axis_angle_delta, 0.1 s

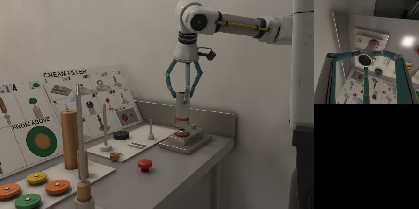R 481 -459 184, 20 -27 -94, 37 91 -18, 45, tips 0 -28 198, 24 15 199, -27 15 199. Base. Camera 1 391 371, 56 -80 -22, -82 -57 0

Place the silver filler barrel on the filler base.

position: -0.1 0.2 -0.3; rotation: -0.19 -0.13 -0.97 4.1; gripper: 3.1; thumb: 0.0 1.9 -0.5; index: -2.5 -1.3 -0.9; middle: 2.5 -1.9 -1.1
base: 0.0 0.0 0.0
